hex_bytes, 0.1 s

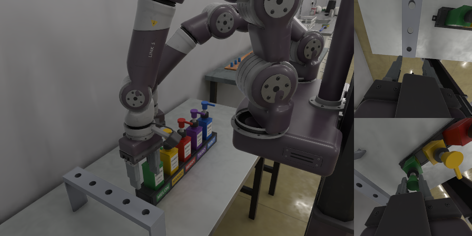R -101 476 714, 0 100 0, 87 0 50, 30. L -91 420 499, 0 100 0, 63 0 78, 56. Base. Camera 688, -1 46 89, 100 3 0

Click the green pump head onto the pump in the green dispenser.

7F680081D800800800C7E7FA8027FE80080080067C800800800
